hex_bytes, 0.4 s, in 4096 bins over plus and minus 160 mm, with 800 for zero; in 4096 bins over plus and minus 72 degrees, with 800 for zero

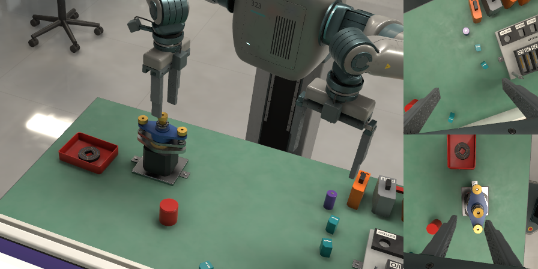R -26 830 1163, 0 100 0, 51 0 86, 57. L 320 785 946, -1 100 0, 83 0 -56, 128. Camera 1051, 5 62 79, 100 -8 0

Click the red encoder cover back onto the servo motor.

5884FBA488097FC7B67B87F8803805800800800000
